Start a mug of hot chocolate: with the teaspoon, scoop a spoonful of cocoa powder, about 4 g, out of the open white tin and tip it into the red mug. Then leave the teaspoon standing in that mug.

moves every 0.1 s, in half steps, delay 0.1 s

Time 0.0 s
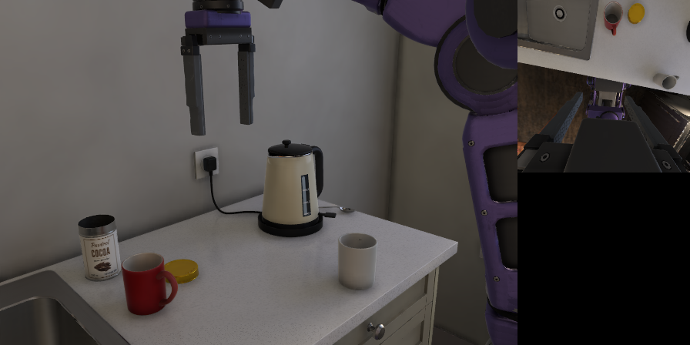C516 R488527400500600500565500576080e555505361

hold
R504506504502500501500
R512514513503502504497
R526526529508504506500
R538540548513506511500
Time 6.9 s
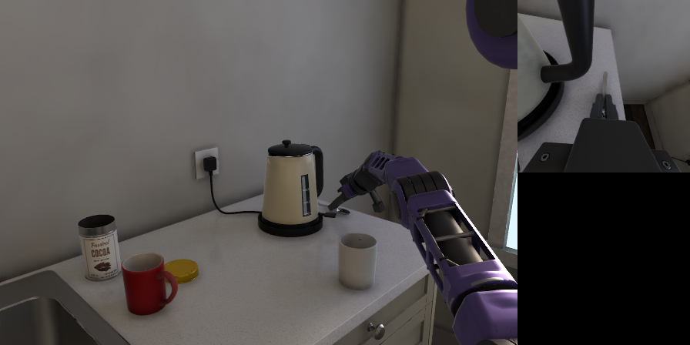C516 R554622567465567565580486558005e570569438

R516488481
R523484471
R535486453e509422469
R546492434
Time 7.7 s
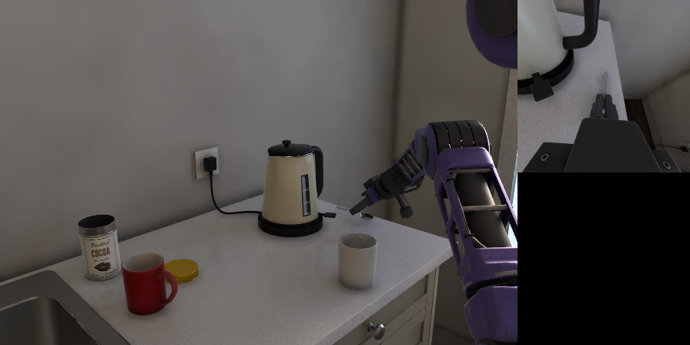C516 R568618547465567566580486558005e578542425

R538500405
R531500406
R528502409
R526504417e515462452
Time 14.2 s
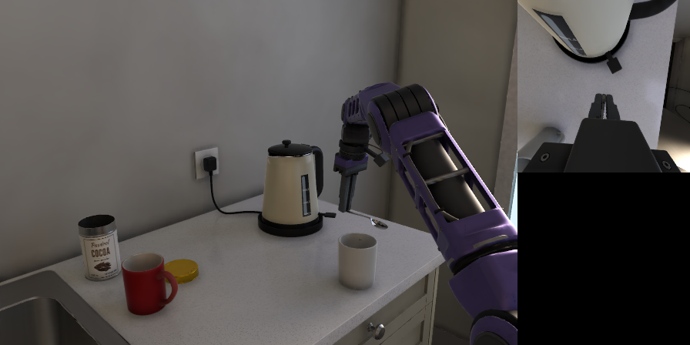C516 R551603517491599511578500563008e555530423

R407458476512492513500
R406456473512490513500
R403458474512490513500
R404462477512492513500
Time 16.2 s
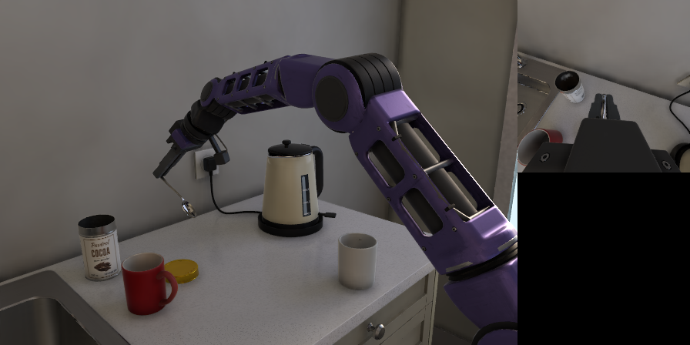C516 R440570494437569536551501586008e531517399

R396470475507490513500
R396472475505490512500
R398472476505490512500
R405474475507490513500
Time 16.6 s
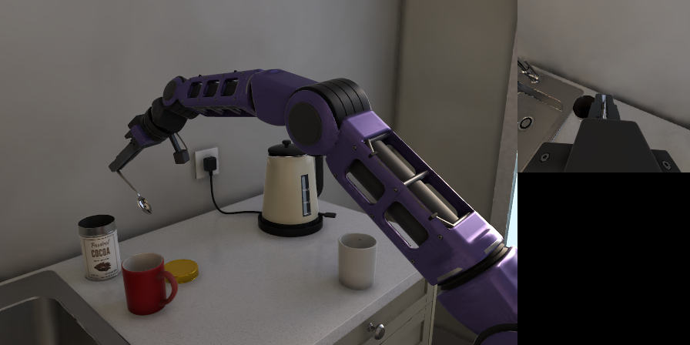C516 R418564489429562534544501590008e522525401

R419478478505492512500
R436480484503494508500
R456486489502496505500
R474492494502498505500
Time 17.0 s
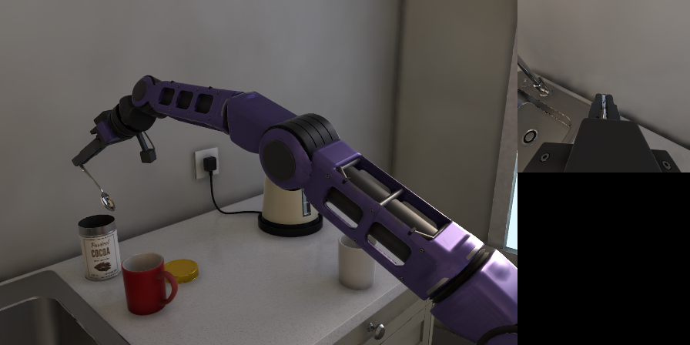C516 R401560484424556532539501592008e513537403

R490494497
hold
hold
hold
hold
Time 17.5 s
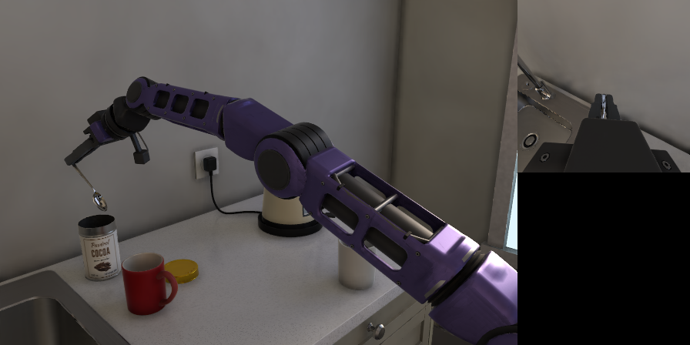C516 R399559484422554532539501592008e511540404

R496504503502500505500
R495510506504500511500
R494522508508500520500
R495530506512500526500
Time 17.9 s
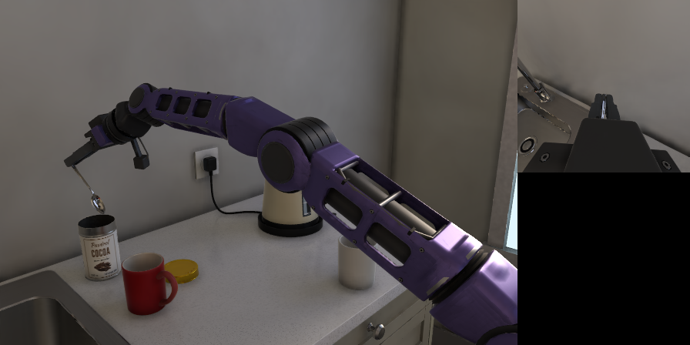C516 R398560485419549533539502592008e512538403

R499528502511500523500e540474518
R503522499507500517500e537490525
R505520498506500514500e544502538
R505522498506500514500
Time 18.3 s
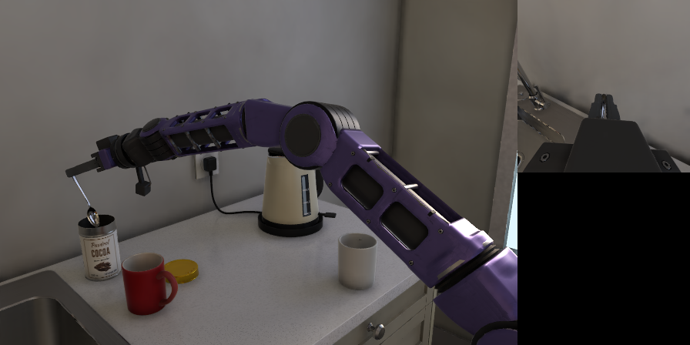C516 R398565485413534536539502592008e520533407

R504522497506500514500
R504522493505498512500
R505512494505498512500
R505506494506498514500
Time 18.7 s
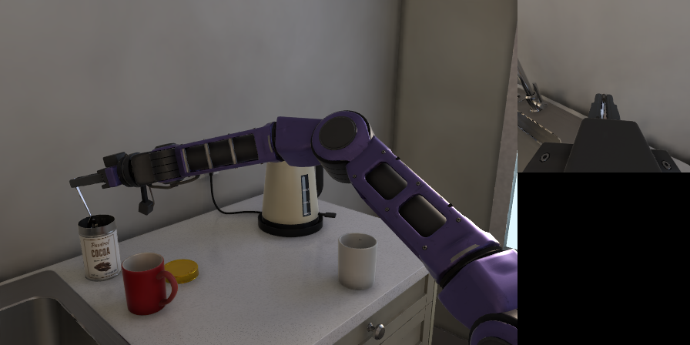C516 R399571485411525537539501592008e533540421

R508508497506500514500
R507510499505500516500
R505526494507498517500
R509546496508498520500
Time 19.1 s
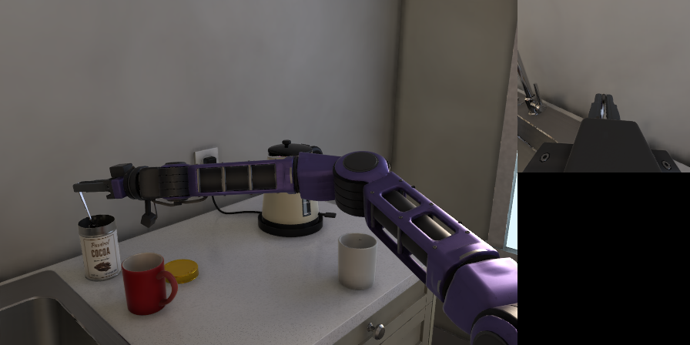C516 R401574484408513538539501592008e542559433

R510550498506500519500
R505548498504500513500
R503542495
R502536496500500500500
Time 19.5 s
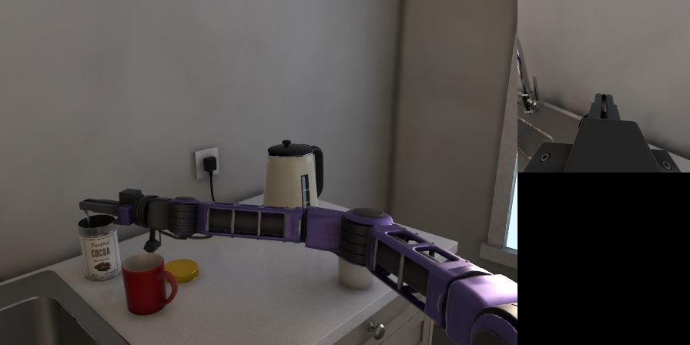C516 R403585483408501538538501592008e546586437

R503526495496500491500
R504522493492500480500
R500518496489498472500
R496518498487498467500
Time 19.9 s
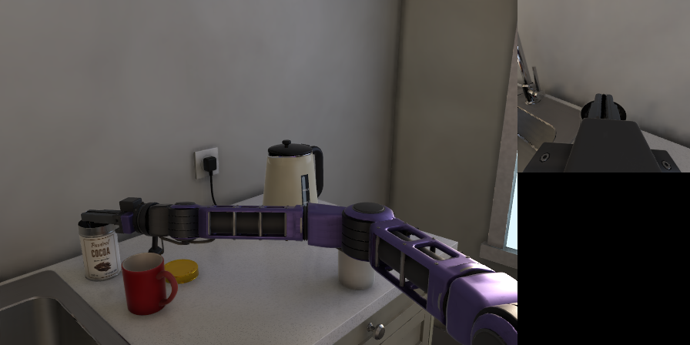C516 R403590482408508538538501592008e547584438

R497514501487500469500
R501516503488502474500
R501516503491502478500
R511506501494502481500
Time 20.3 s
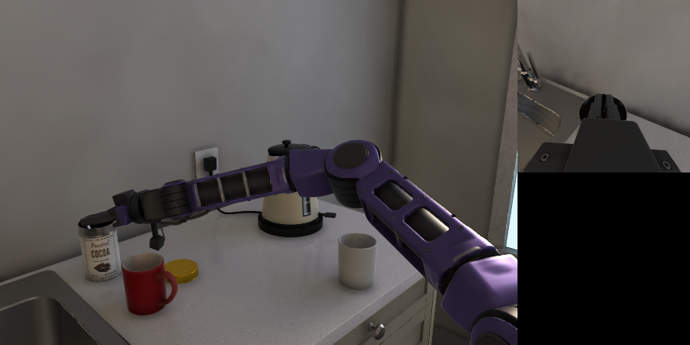C516 R403593482412532536538502592008e539554431

R527500496496502487500
R543502490496502491500
R547506481
R549504478
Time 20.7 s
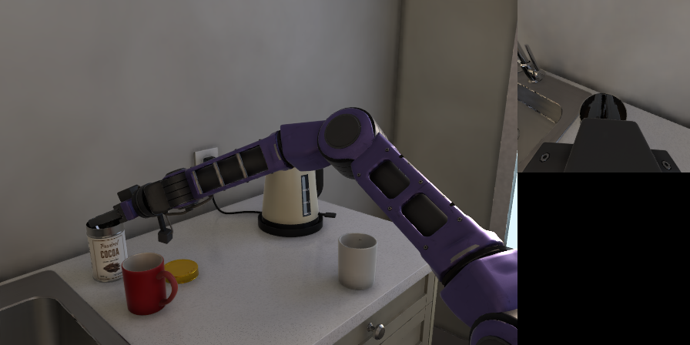C516 R408593481416540536539501592008e536539422

R551500478e572506531
R549500478e570508526
R551500478e566506520
R543496481e550494507
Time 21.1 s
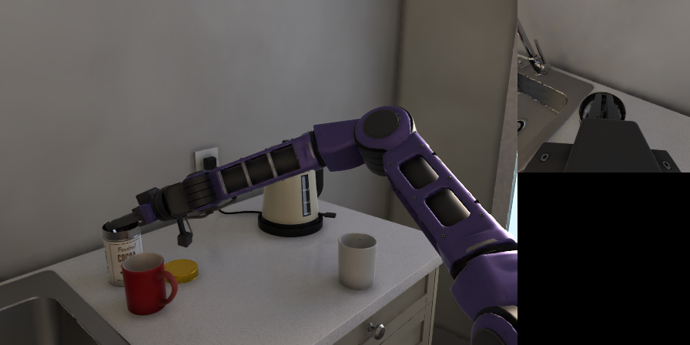C516 R420594476416541536540501592008e551540428

R532494485499498497500e530478495
R515500487496498491500e492450471
R501492498495500488500e451424442
R489500499494500486500
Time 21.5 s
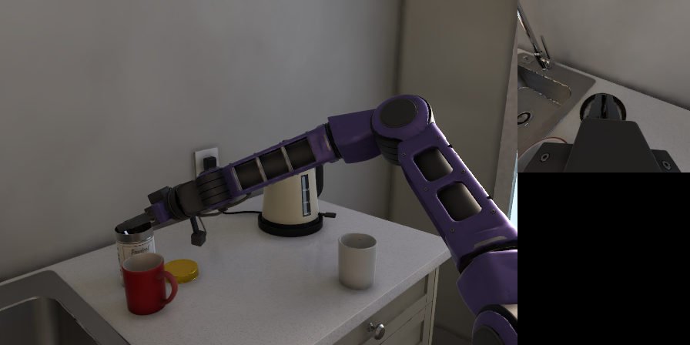C516 R425593473417545534539502592008e557536427

R488508501494500486500
R492486507496500489500e406442402
R494462513498502490500e412456403
R489464513496502487500e419478417
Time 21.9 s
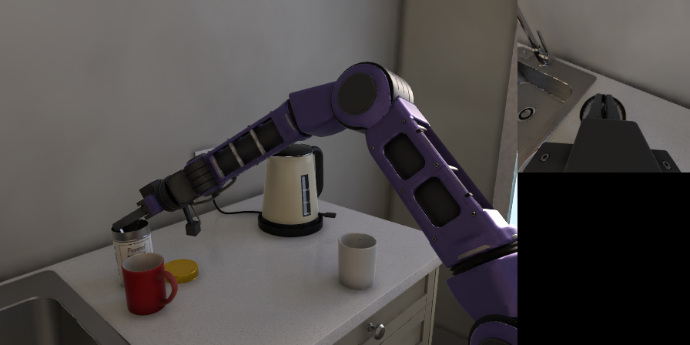C516 R423591474421552532538502592008e539521409

R483484512491502478500e419506439
R479492514489500472500e418530459
R478494513488502470500e423550479
R475494514487502467500e429570503
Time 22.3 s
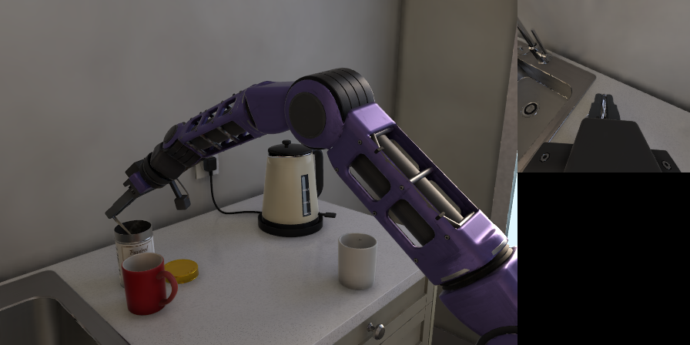C516 R419586476431567527538502592008e522521395

R479490512488502470500e442582522
R479478510490502479500
R484466505495500488500
R491458504498500499500
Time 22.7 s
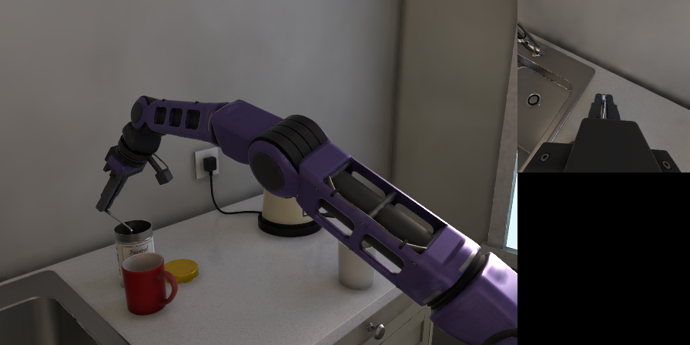C516 R414583478446581523540501592008e509537399

R496452500502498505500
R495452493504496506500
R496462482501490503500
R496474467498484499500
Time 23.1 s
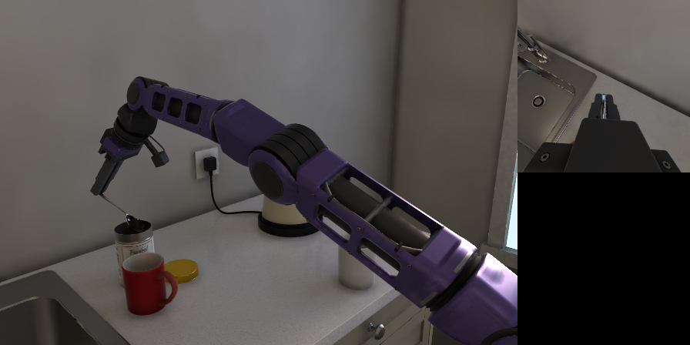C516 R413573477444580522538501593008e509541402

R495486455498480495500
R495496439497474492500
R495512430497468487500
R495522424496466485500
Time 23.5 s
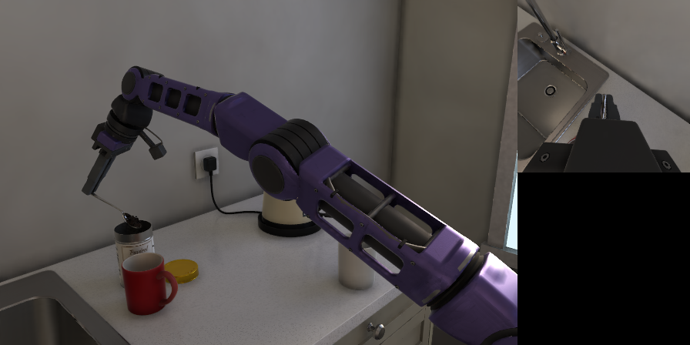C516 R412571467445582511522501598008e509539400

R495532424497468483500
R499536426500468482500
R500534433500472482500
R502534443500476482500
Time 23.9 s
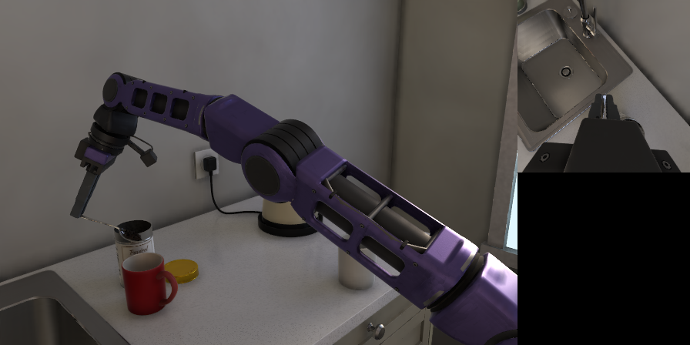C516 R411578450454589498497500600008e507538396

R503532454501480485500
R503524463502484487500
R502516474500488491500
R501512485501492494500
